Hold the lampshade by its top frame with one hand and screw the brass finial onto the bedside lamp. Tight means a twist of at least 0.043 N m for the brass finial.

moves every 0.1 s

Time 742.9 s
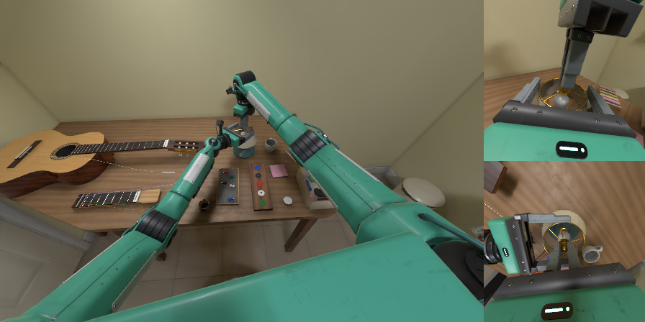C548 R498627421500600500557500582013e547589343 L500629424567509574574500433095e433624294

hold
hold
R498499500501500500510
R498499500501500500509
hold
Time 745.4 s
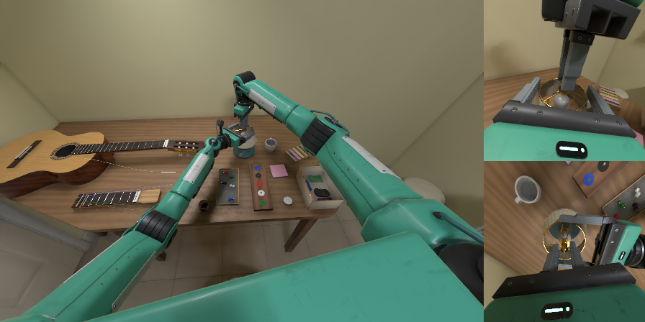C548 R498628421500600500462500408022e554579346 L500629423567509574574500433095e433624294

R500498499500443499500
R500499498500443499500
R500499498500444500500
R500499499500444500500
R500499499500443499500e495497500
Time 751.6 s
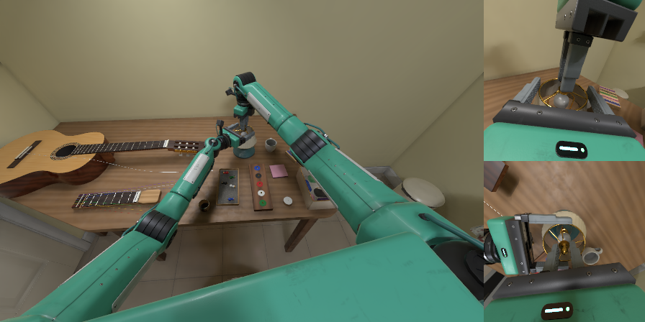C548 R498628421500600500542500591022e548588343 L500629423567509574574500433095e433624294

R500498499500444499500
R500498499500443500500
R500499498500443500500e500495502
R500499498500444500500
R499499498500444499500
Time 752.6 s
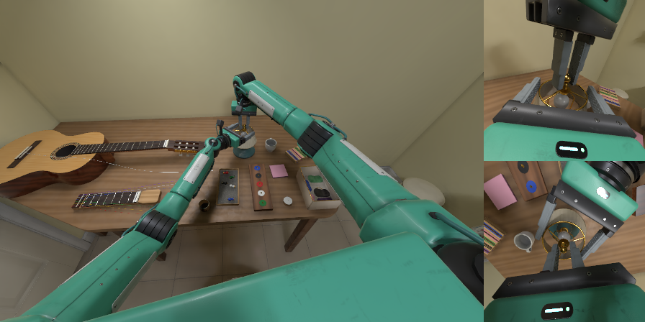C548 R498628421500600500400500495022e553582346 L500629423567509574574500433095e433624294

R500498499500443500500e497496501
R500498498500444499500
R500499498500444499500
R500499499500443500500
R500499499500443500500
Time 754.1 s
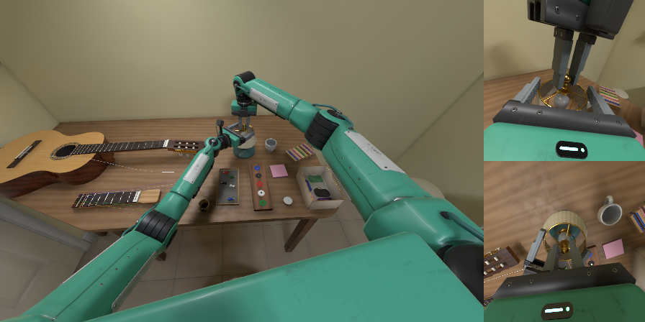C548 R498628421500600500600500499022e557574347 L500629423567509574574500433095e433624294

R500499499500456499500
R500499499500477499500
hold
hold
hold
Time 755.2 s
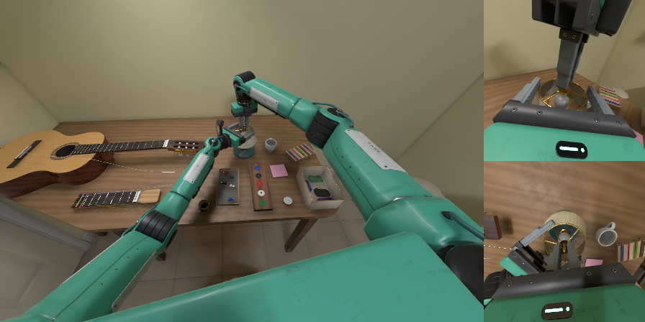C548 R498628421500600500592500539013e557573347 L500629423567509574574500433095e433624294

R500499498500513500500
R500499498500534500500e492505499
R499499498500550501500
R499499498500556501500
R499499498500557501500
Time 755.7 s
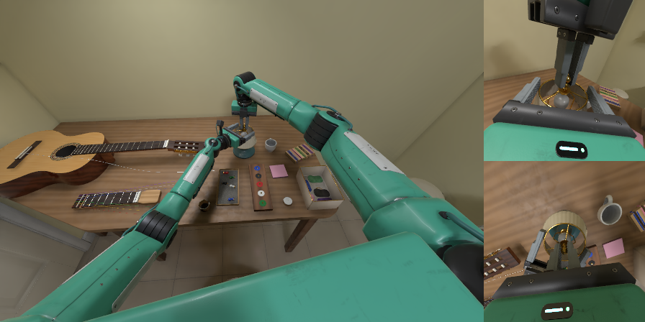C548 R498628421500600500599500488013e556575347 L500630423567509574574500433095e434624293

R499499498500556501500
R498499498500556501500
R498499498501557501500
R498499499501557501500e493507499
R498499499501556501500
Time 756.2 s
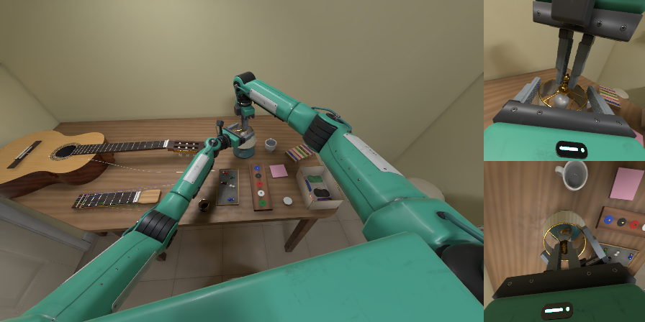C548 R499628421501600500531500405013e555577347 L500630423567509574574500433095e433624294

R497499499501556501500
R497499499501557501500
R498499499501557501500
R498499500501556501500
R498499500501556501500
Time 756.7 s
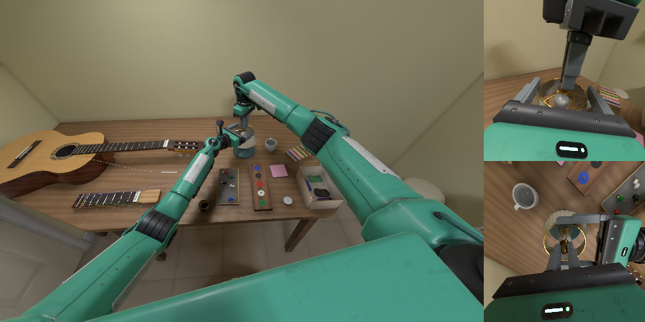C548 R498628420501600500435500424013e554579346 L500629424567509574574500433095e433624294

R498499500501557501500e491507498
R498499500501557501500
R498499500501557501500
R499499500501556501500
R499499500501556501500
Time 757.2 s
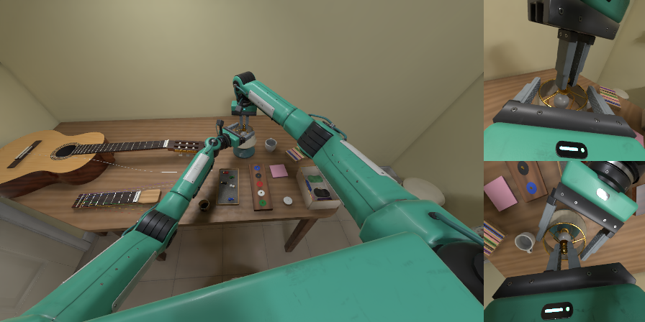C548 R498628420500600500401500517013e553583346 L500629424567509574574500433095e434624294

R499499500501557501500
R499499500501557501500
R500499500501557501500e490507498
R500499500500557501500
R500499500500556501500
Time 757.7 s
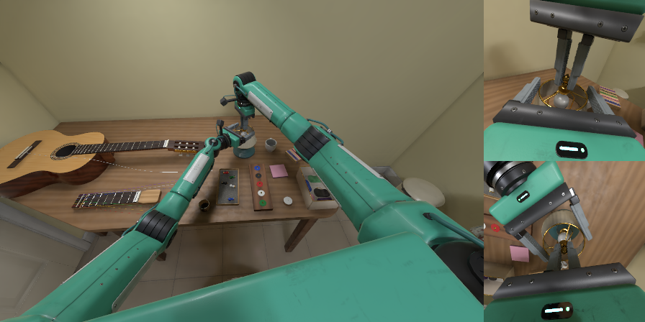C548 R498628420500600500464500593013e550586344 L500629423567509574574500433095e434624294

R500499500501556500500
R500499500501557500500
R500499500500557501500
R500499499500544501500
R500499499500522500500
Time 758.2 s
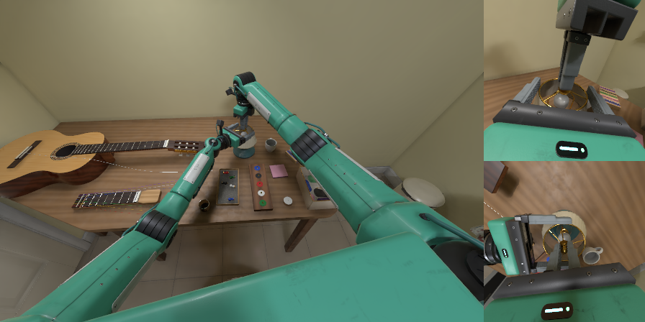C548 R498628421500600500556500583013e548588343 L500629423567509574574500433095e434624294

R500499499500506500500
hold
hold
R500499499501500500510
R500499499501500500509
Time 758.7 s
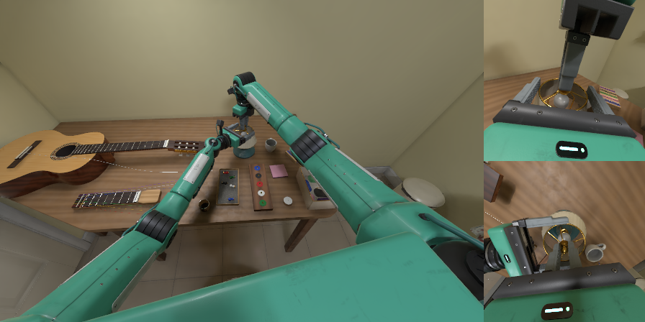C548 R498628421500600501560500580023e548589343 L500629423567509574574500433095e434624294

R500499499500500500500
hold
R499499498500488500500
R500499498500466500500
R500498498500450499500e499494502
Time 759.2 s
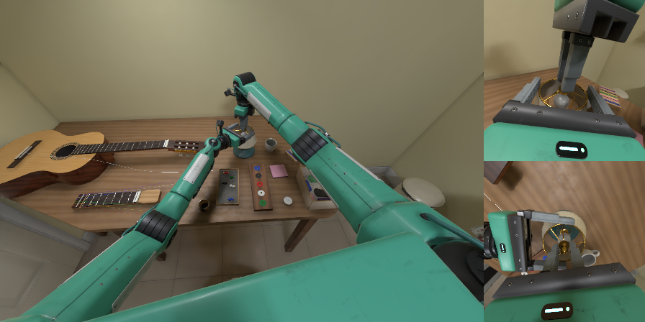C548 R498628421500600500533500595022e549588344 L500629423567509574574500433095e434624294

R500498499500444499500
R499499499500443500500
R500499499500443500500
R500499498500443499500
R500498498500444499500
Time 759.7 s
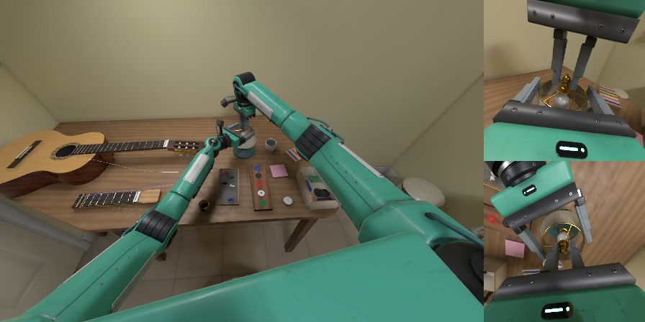C548 R498628421501600500435500576022e551585345 L500629423567509574574500433095e433624294

R500498499500444500500
R500499499500443500500
R500499498500443500500e499497500
R500499498500444500500
R500499499500444499500
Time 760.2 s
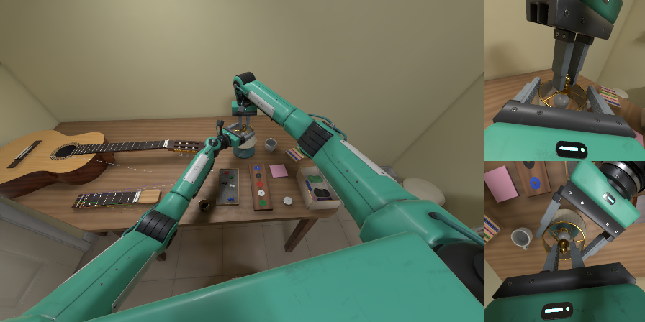C548 R498628421500600500401500485022e553582345 L500629423567509574574500433095e433624294

R500498499501443499500
R500498499500443500500
R500499498500444500500
R499499498500444500500
R500499498500443499500
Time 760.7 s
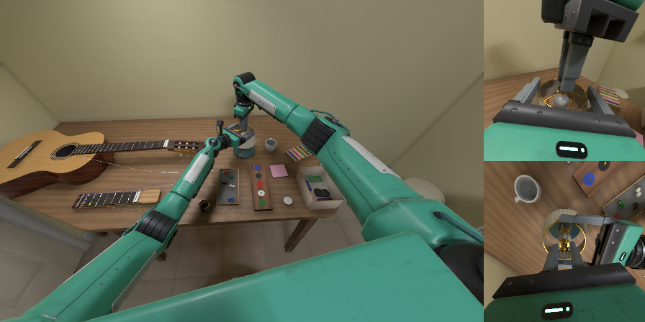C548 R498628421500600500453500412022e555579346 L500629423567509574574500433095e433624294

R500498499500443499500e495496501
R500499499500444499500
R500499498500444500500
R500499498500443500500
R500498499500443499500
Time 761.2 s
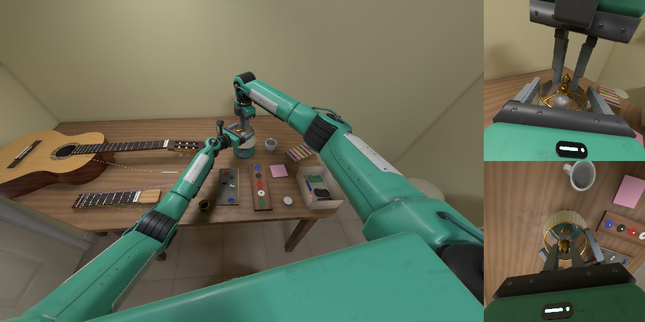C548 R498628421500600500560500420022e556577347 L500629423567509574574500433095e433624294

R499499499500443499500
R499498499500444499500
R500499498500444499500
R500499498500443499500e495498501
R500499499500443499500
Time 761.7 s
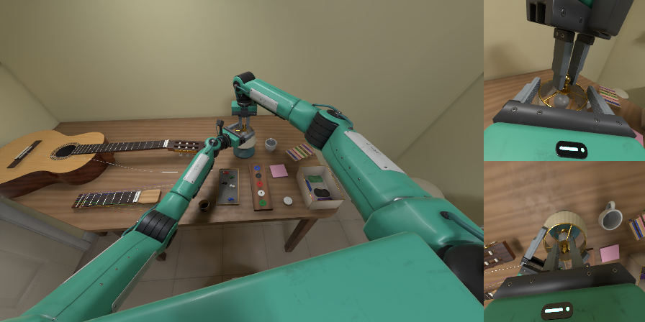C548 R498628421500600501599500510022e556574347 L500629423567509574574500433095e433624294

R500499499500456500500
R500498498500478500500
hold
hold
R500499499500500500500
hold
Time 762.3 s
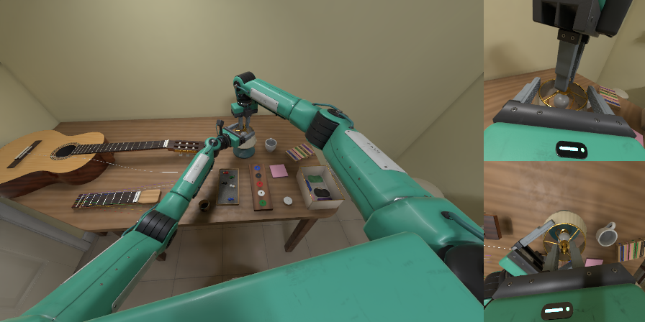C548 R498628421500600500592500539022e557574347 L500629423567509574574500433095e433624294

hold
R499499498500500500494
hold
R500499499500500500494
hold
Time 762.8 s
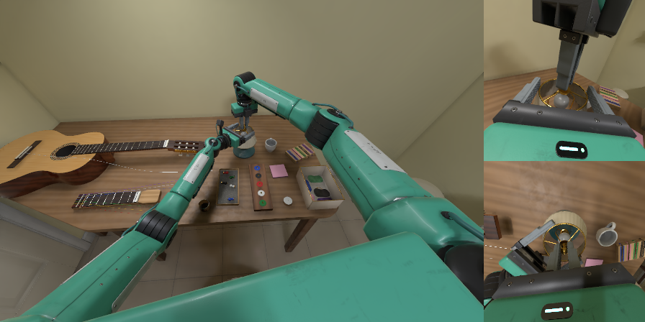C548 R498628421500600500592500539013e556574347 L500629423567509574574500433095e433624294

R500499499500500500495
hold
R500499499500513500500
R500499499500534500500
R499499498500550500500
R499499498501556501500
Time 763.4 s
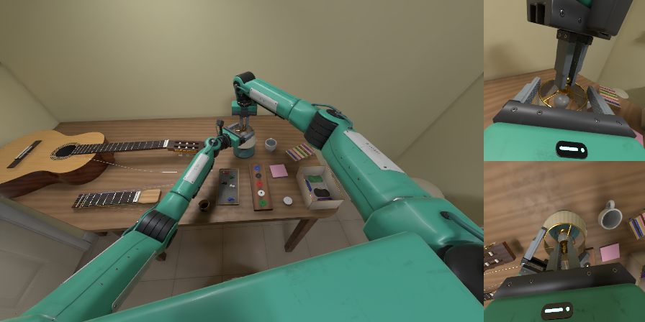C548 R498628421501600500599499488013e556574347 L500629423567509574574500433095e433624294

R499499498501557501500e494508499
R499499498500556501500
R498499498500556501500
R498499499500557501500
R498499499501557501500
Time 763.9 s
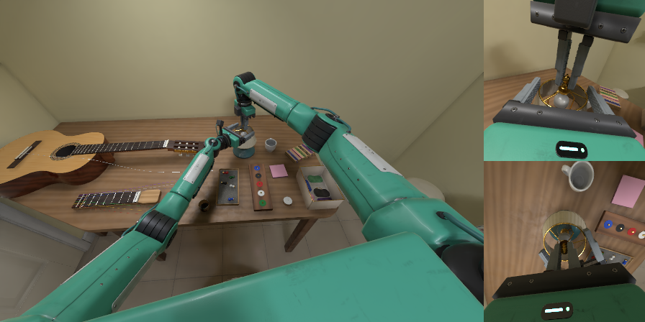C548 R498628421500600500541499409013e555577347 L500629423567509574574500433095e433624294

R498499499501556501500
R498499499501556501500
R498499499501557501500
R498499499501557501500e493507498
R498499499501556501500
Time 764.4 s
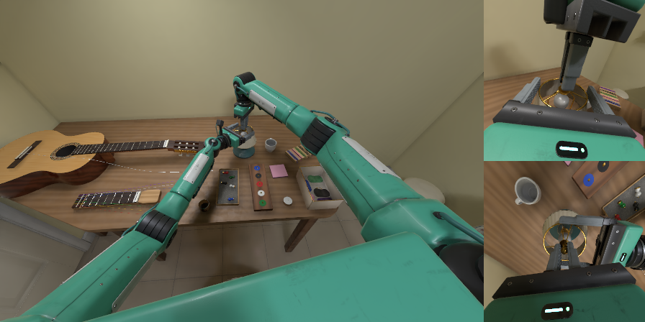C548 R498628420501600500452500412013e554579346 L500629424567509574574500433095e433624294

R498499500501556501500
R498499500500557501500
R499499500500557501500
R499499500501556501500
R499499500501556501500
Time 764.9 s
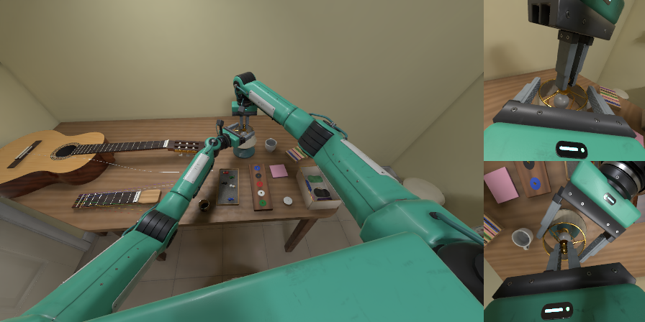C548 R498628421500600500400500506013e553582346 L500629424567509574574500433095e434624294

R499499500501557500500e490507497
R499499500501557500500
R499499499501557501500
R499499499501556501500
R499499500500556501500
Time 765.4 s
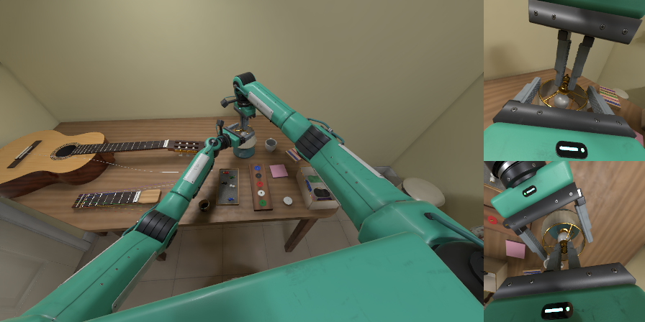C548 R498628420500600500445500583013e551585345 L500629423567509574574500433095e433624294

R499499500500557501500
R500499499501557501500
R500499499501557501500
R500499499500556501500e488505498
R500499499500544500500
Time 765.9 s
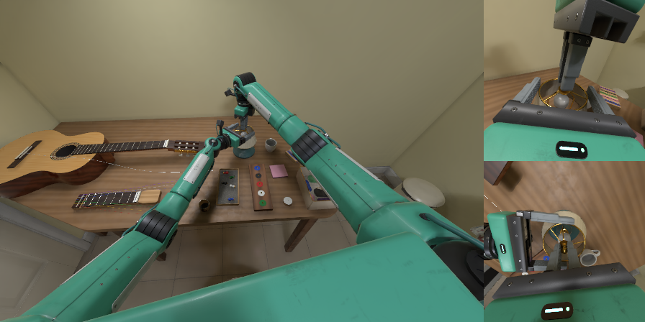C548 R498629421500600500551500586013e549589343 L500630423567509574574500433095e434624294

R499499499500523500500
hold
hold
R500499499500499500510
R500499499500499500509
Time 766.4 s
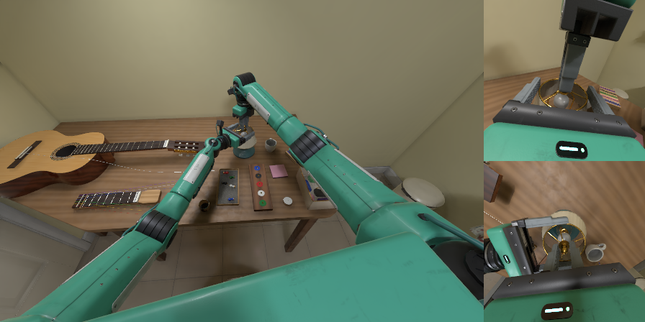C548 R498629421500600500560500580023e547589343 L500630423567509574574500433095e434624294

hold
hold
R500499498500496500500
R500499498500477500500
R500499499500456500500
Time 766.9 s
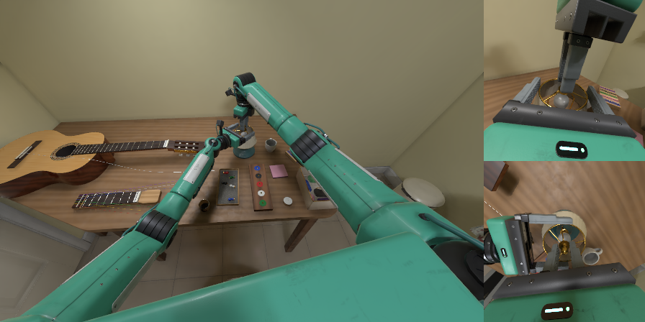C548 R498629421500600500541500591022e548589343 L500630423567509574574500433095e434624294

R500498499500446499500
R499498498500444499500
R499498498500443500500
R500499499500443500500
R501499499500444500500
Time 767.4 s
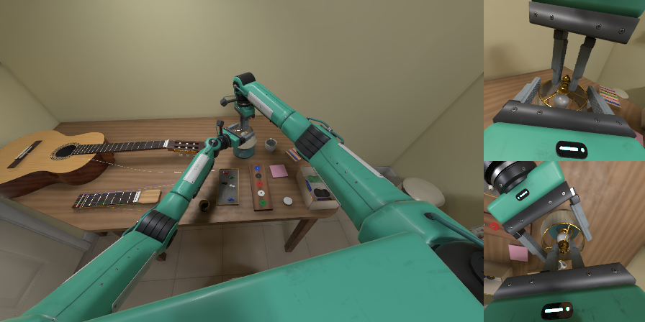C548 R498629421500600500444500583022e551585345 L500630423567509574574500433095e434624294

R500498499500444500500e498496501
R500498498500443500500
R499499498500443499500
R500499499501443499500
R500499499500444500500
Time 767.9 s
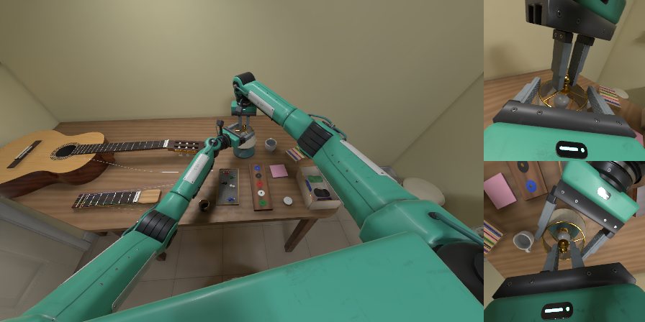C548 R498629421500600500400500494022e553582345 L500629423567509574574500433095e434624294

R500498499500444500500
R500498498500443499500
R500499498500443499500
R500499499500444500500
R500498499500444500500
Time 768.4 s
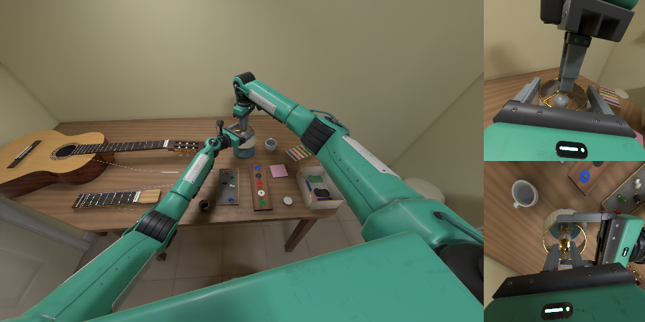C548 R498628421500600500453500412022e554579346 L500629423567509574574500433095e433624294

R500498498500443500500e496497502
R500499498500443499500
R500500498500443499500
R500498499500444499500
R500498499500444500500
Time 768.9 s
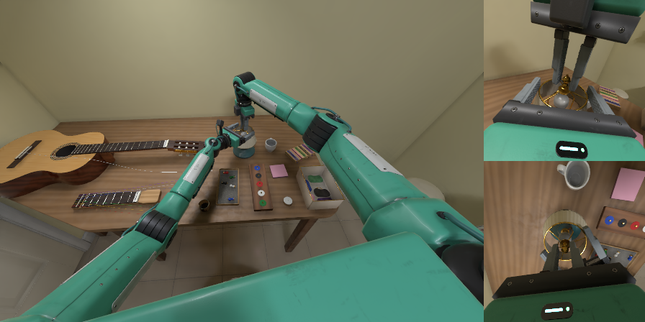C548 R498628421500600500552500414022e556577347 L500629423567509574574500433095e433624294

R499498499500443500500
R500499498500443499500
R500499498500444499500
R500499498500444499500e495500500
R500498499500443499500
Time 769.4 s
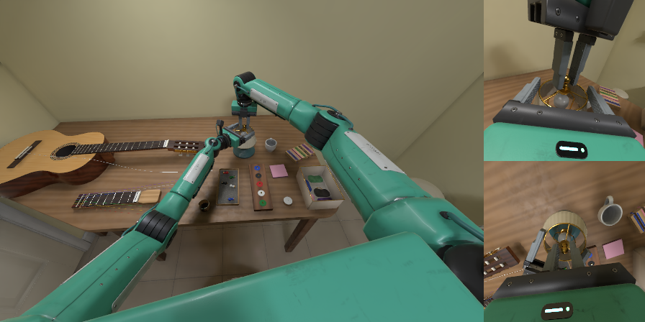C548 R498628421500600501600500500022e557575347 L500629423567509574574500433095e433624294

R499499499500447499500
R499499499500466500500
R500499498500487500500
R500498498
hold
hold
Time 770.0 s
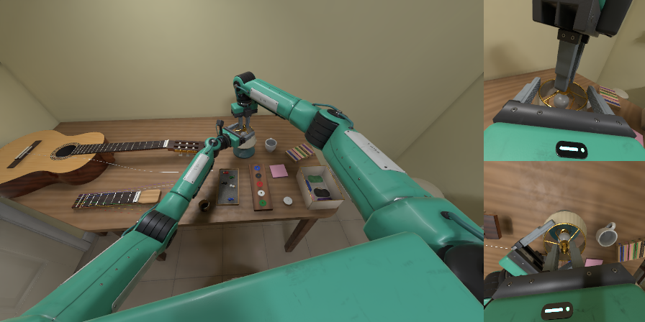C548 R498628421500600500592500540022e557574347 L500629423567509574574500433095e433624294

hold
R500499499500500500494
hold
R500499498500500500494
hold
hold
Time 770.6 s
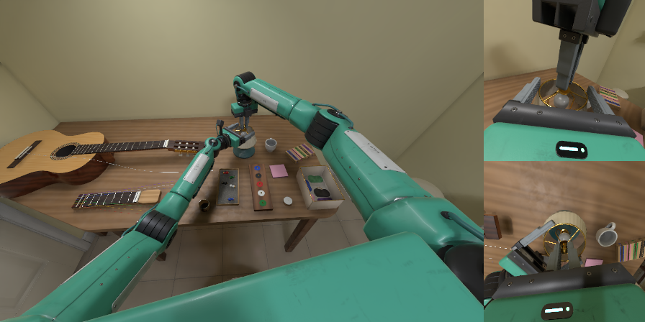C548 R498628421500600500592500540013e557574347 L500629423567509574574500433095e433624294

R500499498500500500495
R500499498500512500500
R500499498500534500500
R500499498500550500500
R499499498500556501500
